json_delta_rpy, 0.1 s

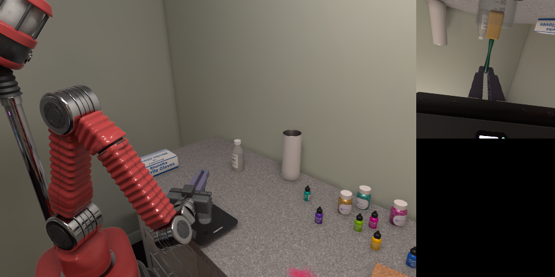R 439 -85 1101, 69 72 8, -72 69 1, 10. Camera 100 -861 1578, 40 84 -38, 89 -45 -8

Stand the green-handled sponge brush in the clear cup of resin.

{"arm": {"position": {"x": -0.2, "y": 0.7, "z": -9.5}, "grip": 0.06}}
